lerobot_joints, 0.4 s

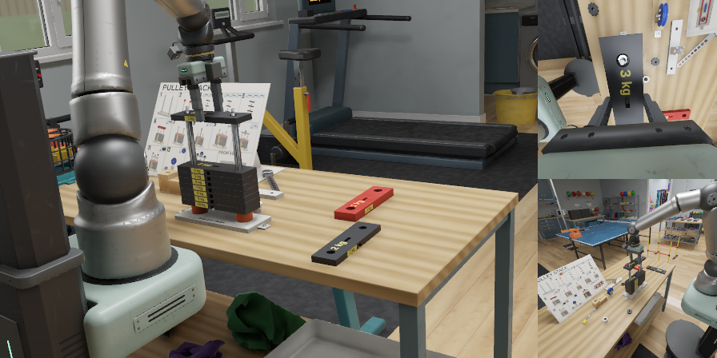R joints -48 19 -26 101 5 63 109, 477 198 1040, 0 -7 -100, 100 2 0, 55. Torso joints 498. Base. Camera -554 -801 1294, 74 61 -28, 61 -79 -9
{"j1.pos": -47.5, "j2.pos": 19.0, "j3.pos": -26.4, "j4.pos": 100.8, "j5.pos": 5.2, "j6.pos": 63.4, "j7.pos": 108.7, "grip.pos": 50, "t1.pos": 498.3, "forward.pos": 0.0, "left.pos": 0.0, "turn_left.pos": 0.0}

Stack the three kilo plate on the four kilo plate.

{"j1.pos": -48.9, "j2.pos": 21.3, "j3.pos": -28.3, "j4.pos": 103.2, "j5.pos": 7.2, "j6.pos": 59.3, "j7.pos": 107.1, "grip.pos": 41, "t1.pos": 498.6, "forward.pos": 0.0, "left.pos": 0.0, "turn_left.pos": 0.0}
